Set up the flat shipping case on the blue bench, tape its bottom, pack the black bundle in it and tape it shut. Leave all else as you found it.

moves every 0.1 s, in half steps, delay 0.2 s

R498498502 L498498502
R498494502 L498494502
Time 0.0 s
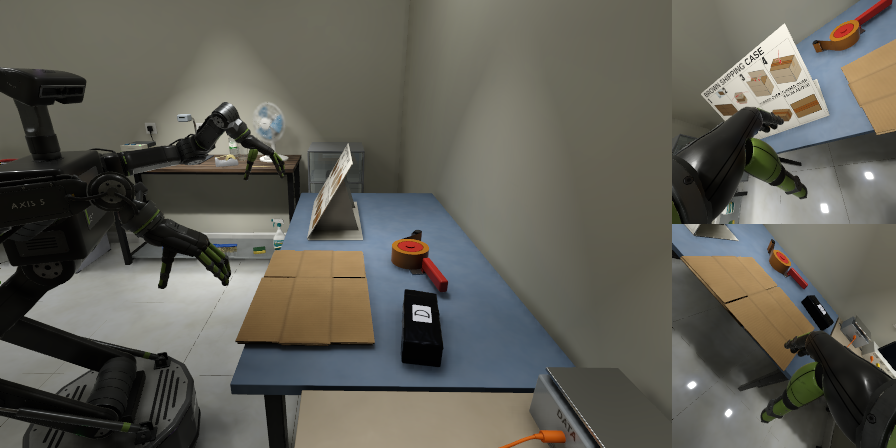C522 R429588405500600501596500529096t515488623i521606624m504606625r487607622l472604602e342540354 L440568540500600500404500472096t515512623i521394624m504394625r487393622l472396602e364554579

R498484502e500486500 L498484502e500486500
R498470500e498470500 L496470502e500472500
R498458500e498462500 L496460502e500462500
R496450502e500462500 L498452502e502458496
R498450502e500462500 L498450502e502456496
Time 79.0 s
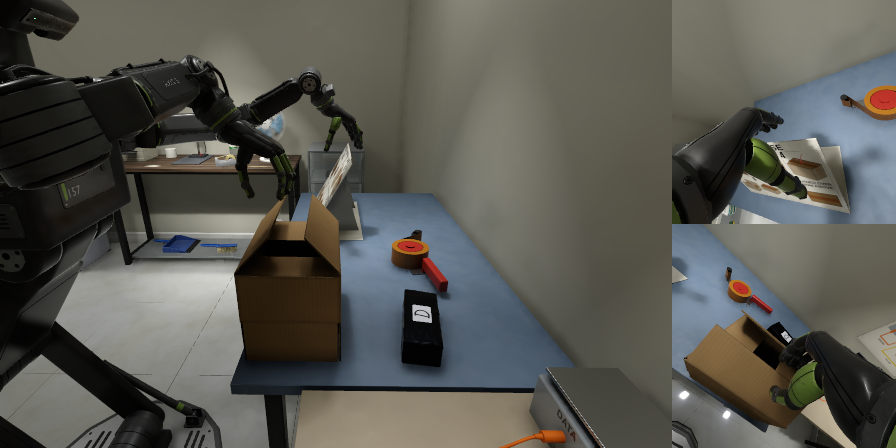C522 R466544414500600500599500514041t515519624i521574625m504575625r487575622l472577609e430506333 L506543535500600500410500456096t515512623i521394624m504393625r488393622l472398603e414525533

L498498498 B505500490
B513500474
B522500457
B529499445
B533499439
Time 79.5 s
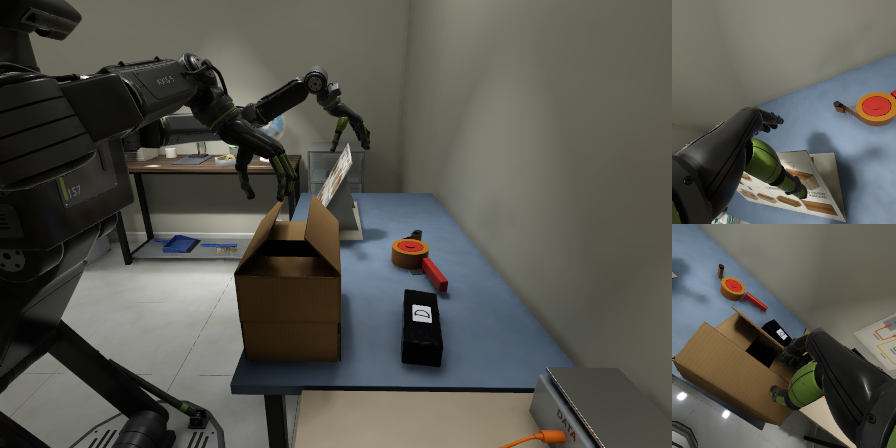C522 R469544406500600500600500507041t515519624i521574625m504575625r487575622l472577609e429506328 L518542524500600500407500463096t515512623i521394624m504393625r488393622l472398603e428525528

B533499439
B528499446
B521499459
B512500477
hold
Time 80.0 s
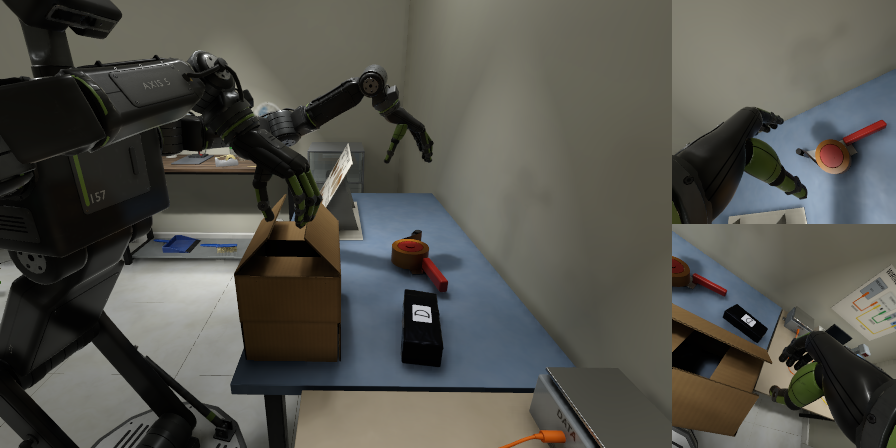C522 R481545379499600500599501486041t515519624i521574625m504575625r487575622l472577609e424506312 L553543485500600501401500483096t515512623i521394624m504393625r488393622l472398603e463525509

hold
hold
hold
hold
hold
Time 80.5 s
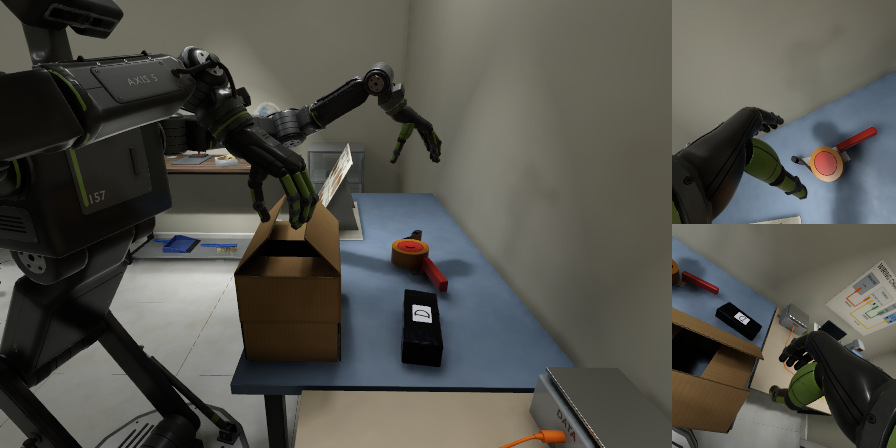C522 R480544379500600500599500485041t515519624i521574625m504575625r487575622l472577609e423506311 L553543484500600500401500484096t515512623i521394624m504393625r488393622l472398603e465525507

hold
hold
hold
hold
Lt500501500i500499500
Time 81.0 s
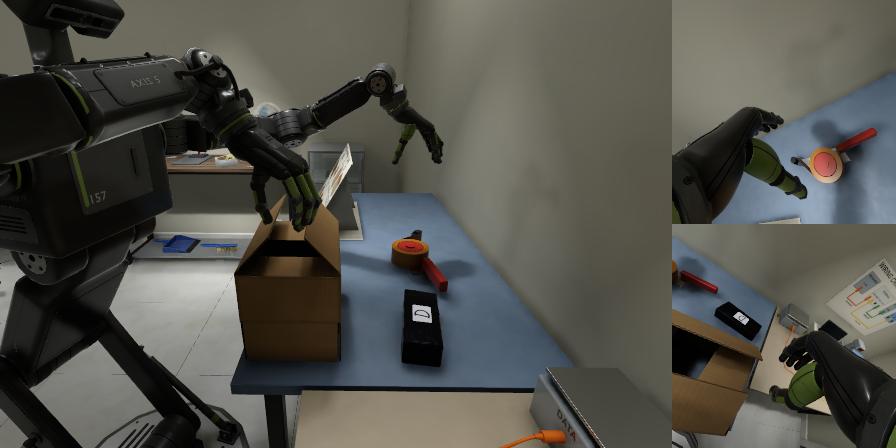C522 R480544378500600500599500485041t515519624i521574625m504575625r487575622l472577609e424506311 L554543483500600500401500485096t515512623i521394624m504393625r488393622l472398603e465525507

Lt500506498i500493497m500496498r500498499
Lt500514493i500485492m500493495r500493496l500496498
Lt500519488i500479485m500483489r500486491l499489493
Lt501517487m500483488r500484489l498483486
Lt500510491i500491491r500484488l498483484
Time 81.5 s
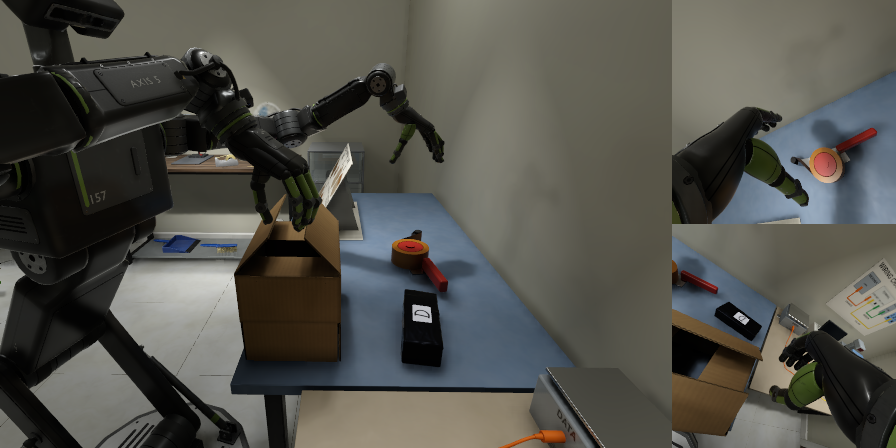C522 R481545378500600500599500485041t515519624i521574625m504575625r487575622l472577609e424506311 L554543483500600500401500485096t515526616i521380618m504385620r488386617l472392600e465525507

Lt501505495i500495495m500493494
Lt498502498m500495496r500494495
Lt497501498l499498497
L498516498t500496504i500506505m500505504r500506505l501504505
L498558500m500505504r500506505
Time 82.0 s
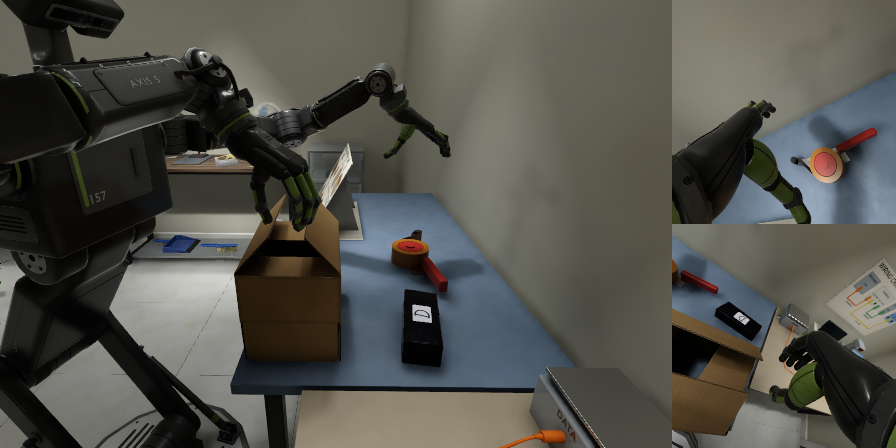C522 R481544378500600500599500485041t515519624i521574625m504575625r487575622l472577609e423506311 L554543483500600500401500485096t514536607i521370607m504370609r488369605l470376584e465525507

L500592502i500506505m500505505r500505504
L500602502t500497502i500501500m500500501
L500600500t500495502i500504502m500502501
L498600502t500499500i500501500
L500600502t500499501i500501501m500502501
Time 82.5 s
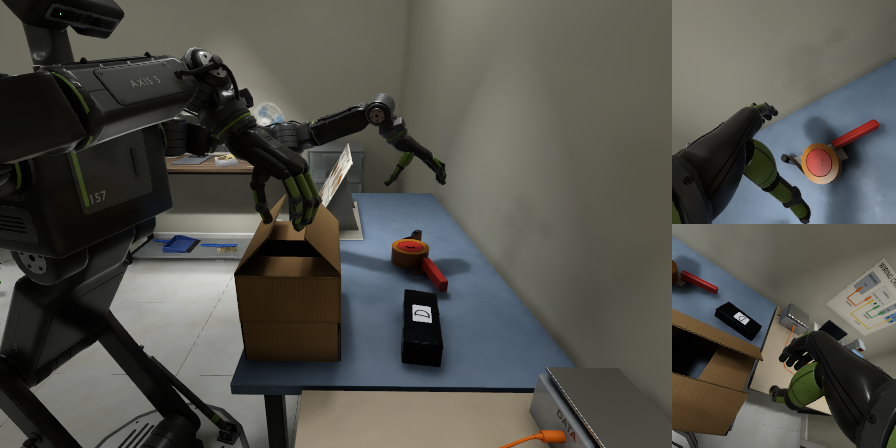C522 R481544379500600500599500485041t515519624i521574625m504575625r487575622l472577609e424506311 L555566484500600500401500485096t515530612i521377613m504375614r488376610l471380589e462536510

L500600502t500493504i500504502m500503501e492534499
L498580500t500485508i500508504m500506502
L498540500t500502499i500498499m500499500
hold
hold
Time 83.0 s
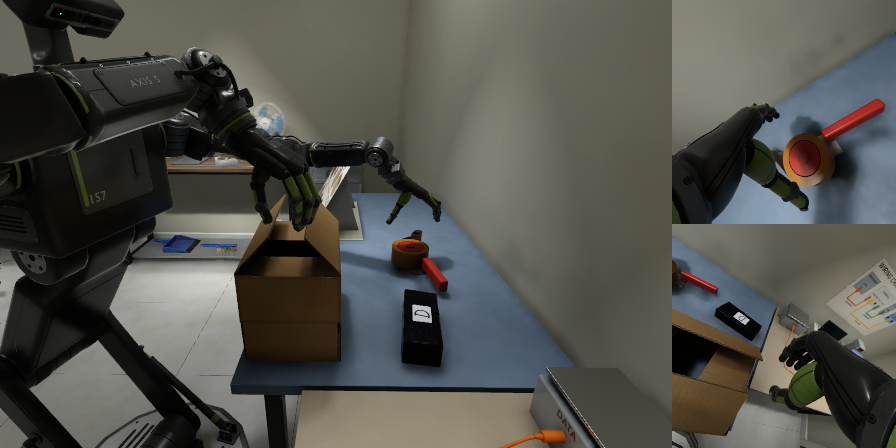C522 R481544378500600500599500485041t515519624i521574625m504575625r487575622l472577609e423506311 L555589484500600501401500485096t515521618i521383616m504380615r488376610l471380589e460544511

hold
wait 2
L498496496
L498494494
hold
hold
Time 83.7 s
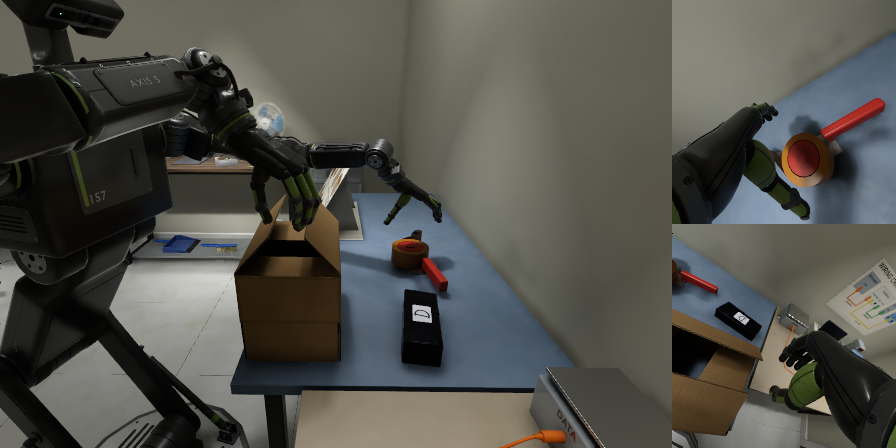C522 R481544378500600500599500485041t515519624i521574625m504575625r487575622l472577609e423506311 L555589484500600500401500485096t515530613i521377613m504377614r488376610l471380589e460544511

hold
L500534500
L500570500
L500578498498502500500
L500564498
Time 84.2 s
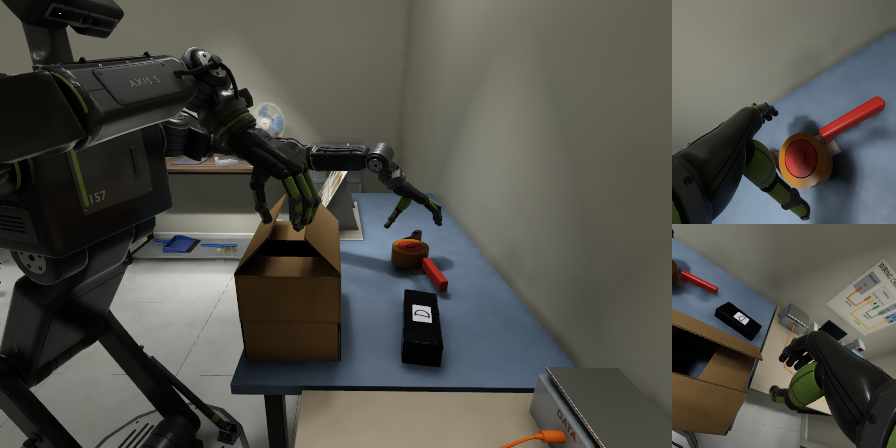C522 R481544378500600500599500485041t515519624i521574625m504575625r487575622l472577609e424506311 L555596484500600501401500485096t515530613i521377613m504377614r488376610l471380589e460547509

L498556500
L496550498
L496528498
hold
L498498498
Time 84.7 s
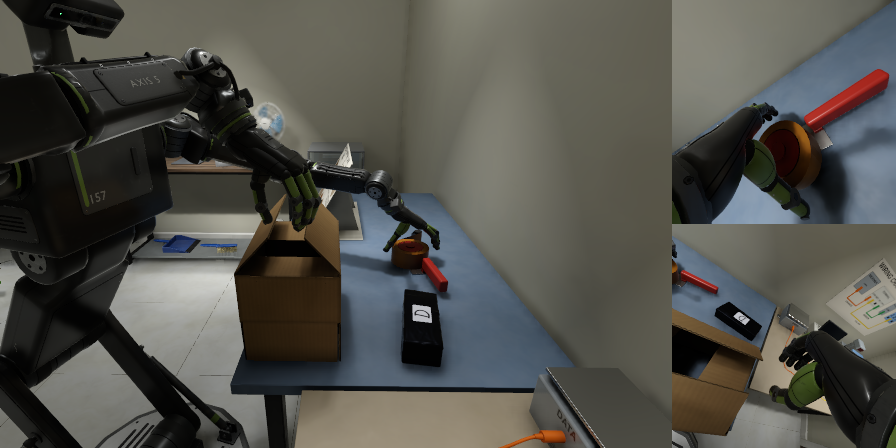C522 R481545378500600500599500485041t515519624i521574625m504575625r487575622l472577609e423506311 L555611484500600500401500486096t515530613i521377613m504377614r488376610l471380589e459553507

hold
Lt500495503i500505504m500505504r500505504l501505505
hold
Li500505504m500506504r500505504l501505505
Li500506504m500506504r500506504l500505504
Lt500499501i500506504m500505504r500506504l500505504
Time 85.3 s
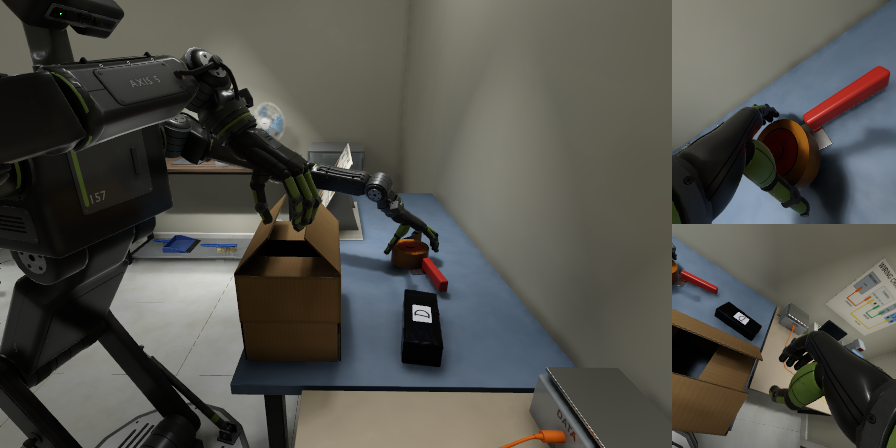C522 R481544378500600500599500485041t515519624i521574625m504575625r487575622l472577609e423506311 L556611484500600500401500486096t515526615i521382617m504381618r488380614l472384594e459553506

Lt500498501i500506503m500505503r500506504l500505503
Lt500497502i500506503m500506503r500506503l500505504
Lt500496503i500505503m500506503r500506503l500505504
Lt500496502m500505502r500506502l500505503
Lt500496502i500500499m500505501r500505502l500505503
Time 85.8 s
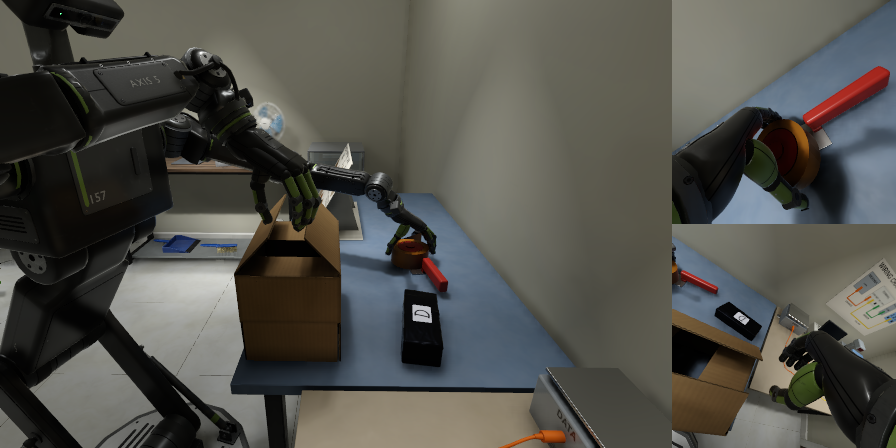C522 R481544378500600500599500485041t515519624i521574625m504575625r487575622l472577609e424506311 L556611484500600500401500486096t515522618i521390622m504390623r488389619l472392600e459553506

Lt500494503i500500499m500505500r500504501
Lm500505501r500506500l500500501
Lt500498501i500498499m500506500
Lt500486504i500505502m500505501r500501500l501502501
Lt501470505i499513504m500509501r500501501
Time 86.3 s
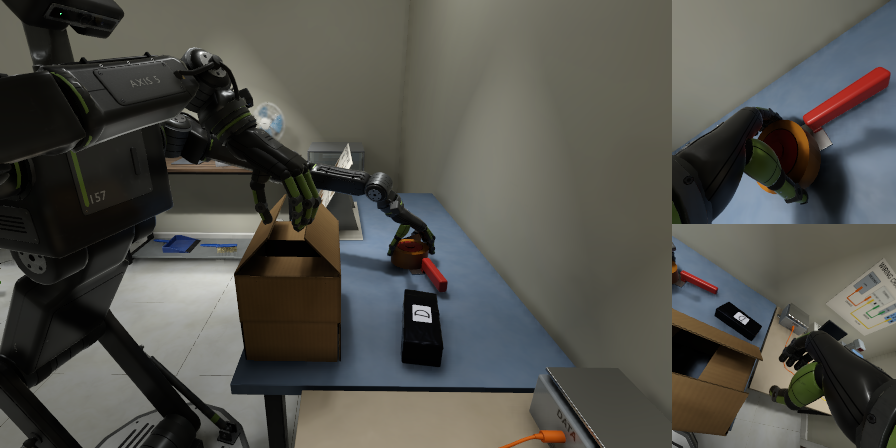C522 R481544378500600500599500485041t515519624i521574625m504575625r487575622l472577609e424506311 L555611484500600500401500486096t515517621i521391622m504396625r488398621l471397603e459553506

Lt501457503i499520504m500513501r500503501
Lt501461503m500516501r500508501
Lt499464502i499519504m501519501r501509502
Lr501510502
hold
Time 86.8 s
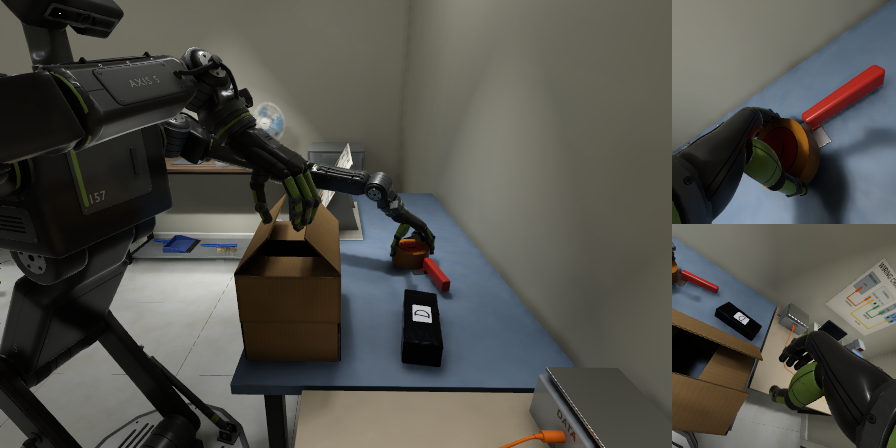C522 R481544378500600500599500485041t515519624i521574625m504575625r487575622l472577609e424506311 L555611484500600500401500486096t517510623i521393622m504394625r487396621l473401605e459553506

hold
L498468500t496465501r502509502
L498438500
L500414498e505466516
R494494496 L494408496502504498500e505464516
R494486496 L489392493500514498500e503462518
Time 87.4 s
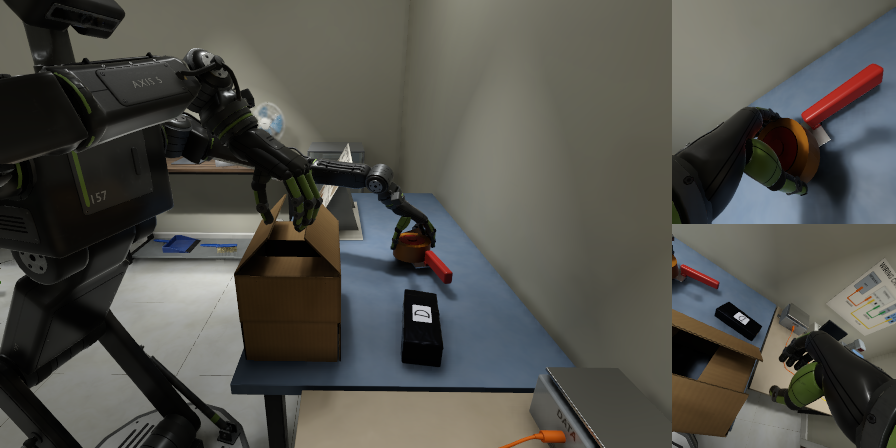C522 R481545379500600500599500485041t515519624i521574625m504575625r487575622l472577609e424506311 L556601484500600500401500485096t516508623i521393622m504393625r487396622l473401605e459549509

R496478498 L487378493500524500500e501456518
R496474500 L485372493500528500500t496467501m501521500
R498474500 L485370491500530500500
R498476498 L485372489500530500500
R496478496 L481376487500530500500t495467502r502510502
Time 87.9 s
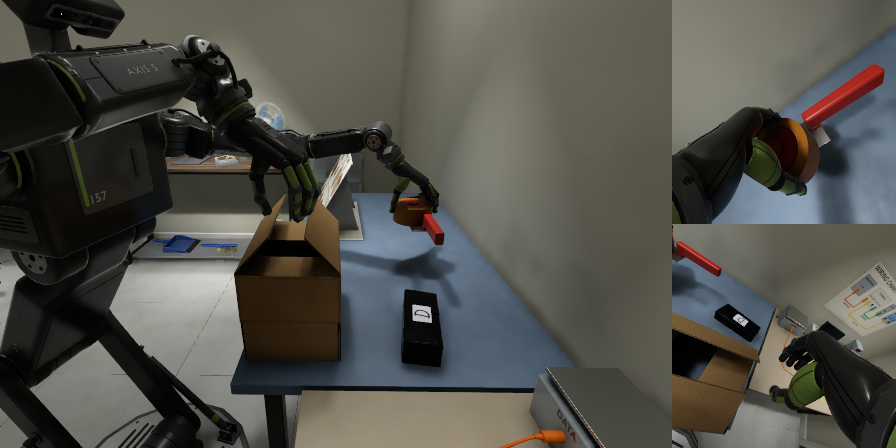C522 R481540379500600500599500485041t515519624i521574625m504575625r487575622l472577609e423504312 L553570483500600500400500506096t516509623i521393622m504393625r487395622l473401605e460538514

R496478496 L466382478500540500500
R496478498 L451390467500550500500
R496480500 L441406462500554500500
R496484500 L435422459500556500500
R498488498 L431444455500556500500t499466502m501520501e500482502
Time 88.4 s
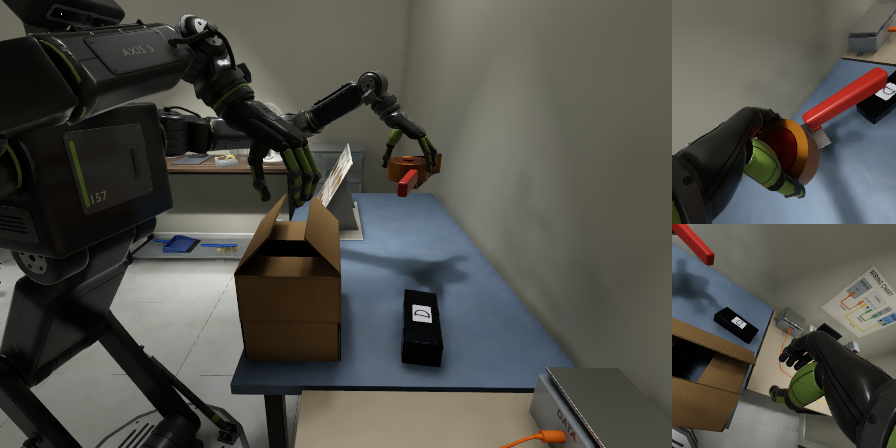C522 R481534378500600500599500485041t515519624i521574625m504575625r487575622l472577609e423501313 L544541476500600500410500544096t513511623i522394623m504394625r488396622l473401605e461528514

R498492496 L430464453500554502500e498490502
L428482451500554502500
L428498451500554502500
R496500498 L428508453498554502500
L430510453498556502500t499467502i498520504m500521501
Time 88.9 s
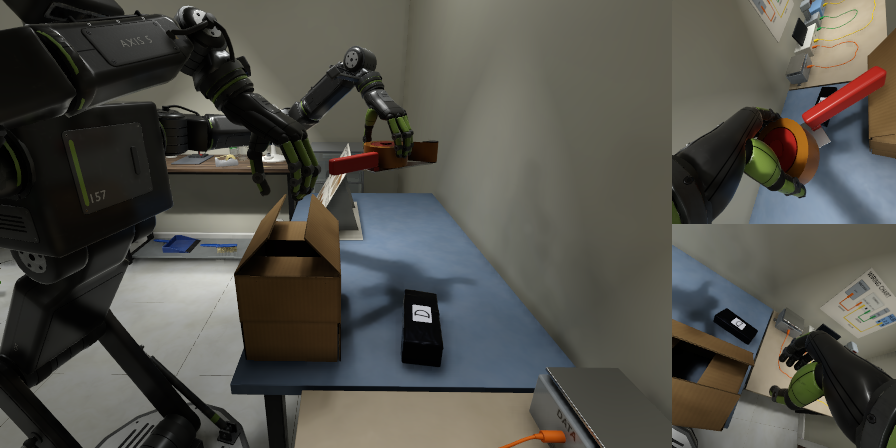C522 R481533378500600500599500485041t515519624i521574625m504575625r487575622l472577609e423501313 L526533463501600501444500583096t514511623i522393623m504393625r487395622l473401605e460527515

R498500498 L437510457500554502500
R498502498 L441510460500554502500
L451502467500556502500
R496498498 L462492473500556502500
R496494498 L468480478498554502500e522482468
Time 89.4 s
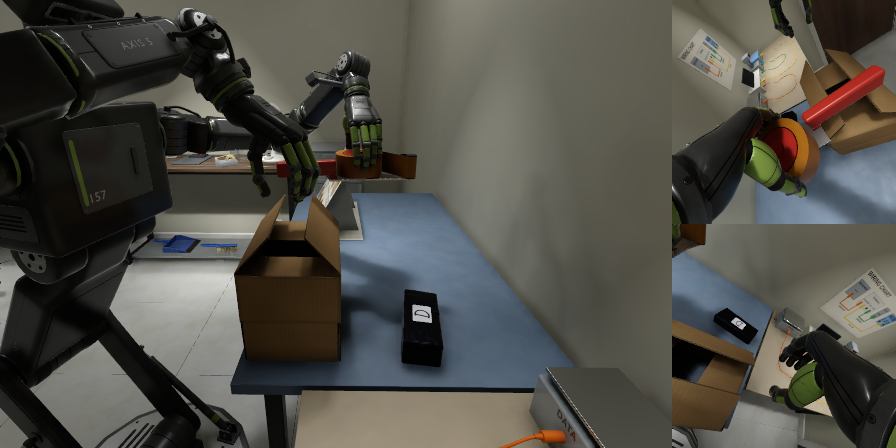C522 R481534378500600500599500485041t515519624i521574625m504575625r487575622l472577609e423501313 L510536453501600501493499600096t515511623i521393623m504393625r487396622l473401605e462530512

L475476484498550502500e516474475
L483480491500530500500e511478483
R496496500 L492490495500510500500t497468502m501522501e505490492
hold
hold
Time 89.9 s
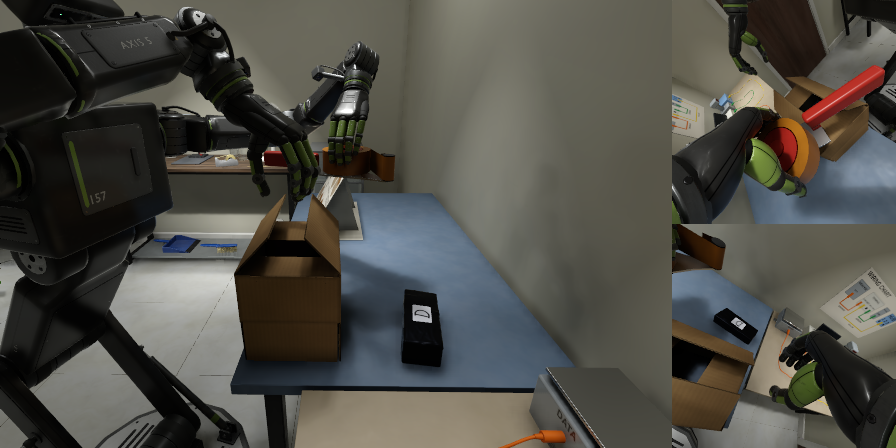C522 R481533378500600500599500485041t515519624i521574625m504575625r487575622l472577609e423501313 L505533449501600500528500596096t515511623i521393623m504393625r487396622l473401605e465526507

hold
hold
R496498494
R495498492 L496496496t496469502i498521504r503510502
hold
L496496498
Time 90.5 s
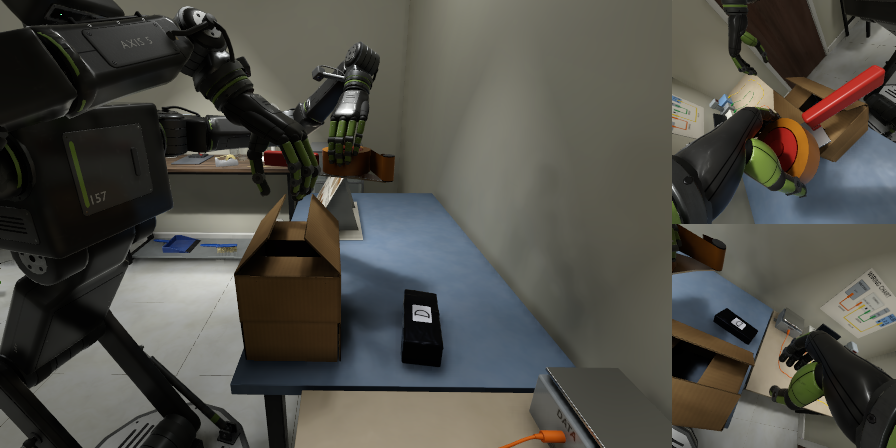C522 R481533378500600500599500485041t515519624i521574625m504575625r487575622l472577609e423501313 L505533449500600500528500596096t515511623i521393623m504393625r487396622l473401605e465526507

hold
hold
B499500502
B493501512
B483501528
B473501545
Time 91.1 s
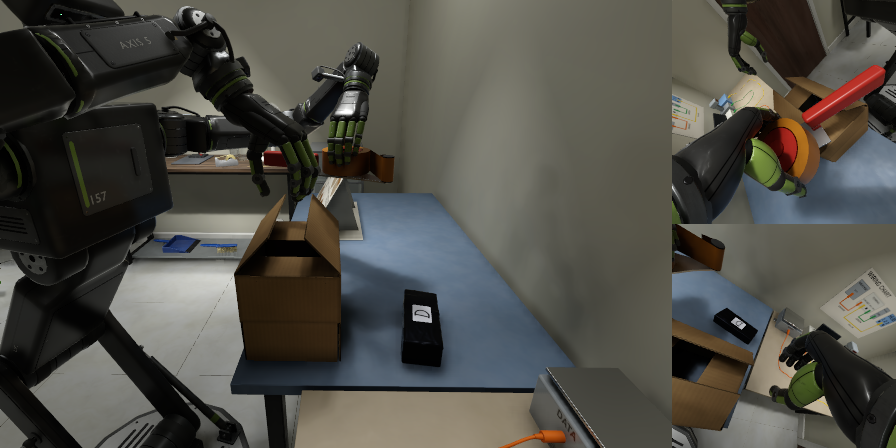C522 R481533379500600500599500486041t515519624i521574625m504575625r487575622l472577609e423501314 L504533451500600500526500597096t515511623i521394623m504393625r488396622l473401605e463526509

B466501556
B464502560
B466502557
B472501546
B482501530
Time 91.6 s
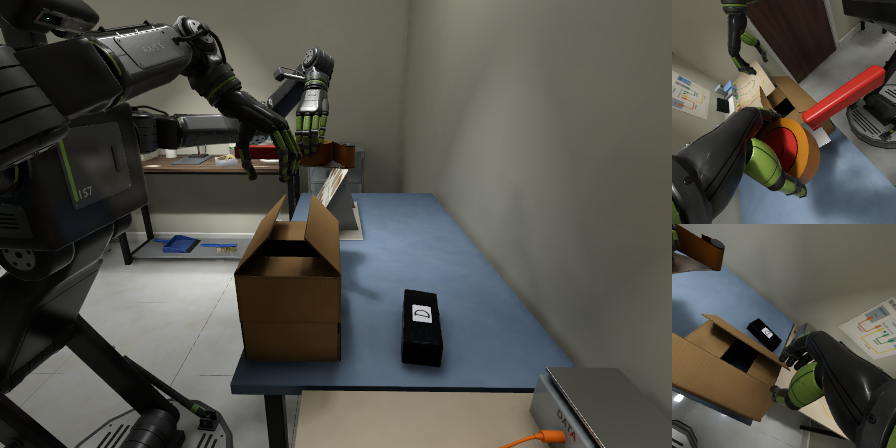C522 R468532407500600500600500506041t515519624i521574625m504575625r487575622l472577609e426501331 L476533482501600500506500600096t515511623i521394623m504393625r488396622l473401605e426526530

hold
hold
hold
hold
L489492502500500500500
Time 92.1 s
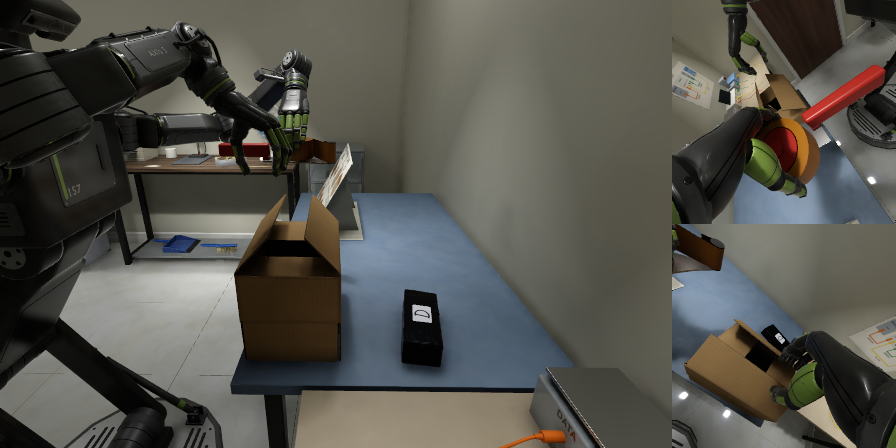C522 R466533413499600500599501511041t515519624i521574625m504575625r487575622l472577609e427501335 L471533488500600500501500600096t515511623i521394623m504393625r488396622l473401605e417526534

hold
hold
hold
hold
hold
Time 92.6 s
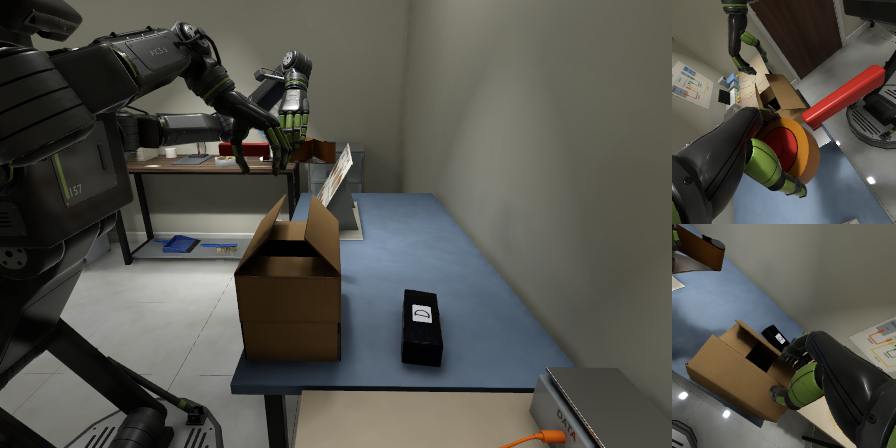C522 R465533413500600500599500511041t515519624i521574625m504575625r487575622l472577609e427501335 L470533489500600500501500600096t515511623i521394623m504393625r488396622l473401605e417526534

L496542499
L494590499
L494612501
L496608499
L496608497
